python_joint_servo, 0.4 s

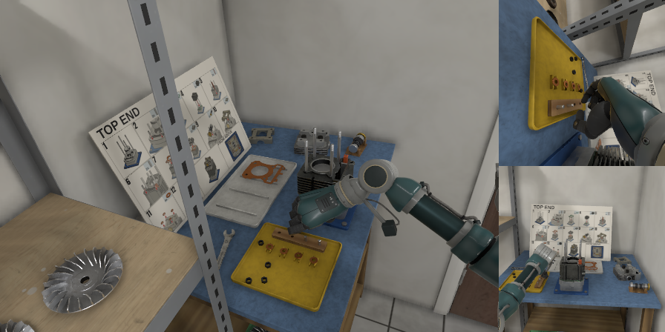R joints -19 18 34 119 61 -67 -82, 407 -350 841, 49 -23 -84, 61 78 14, 7, tips 18 31 106, 18 63 108, 6 43 74, -10 40 66, -21 39 60. Torso joints 718. Base. Camera 206 216 1443, 41 -72 -57, -90 -43 -10
arm.servo_j([-0.334, 0.307, 0.591, 2.068, 1.065, -1.174, -1.427])
arm.gripper.move(0.007)
arm.move_thumb(0.018, 0.031, 0.106)
arm.move_index(0.018, 0.063, 0.108)
arm.move_middle(0.006, 0.043, 0.074)
arm.move_ring(-0.010, 0.040, 0.066)
arm.move_little(-0.021, 0.039, 0.060)
torso.move(0.718)
base.move(0.000, 0.000, 0.000)

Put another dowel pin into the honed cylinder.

arm.servo_j([-0.340, 0.285, 0.579, 2.072, 1.038, -1.153, -1.421])
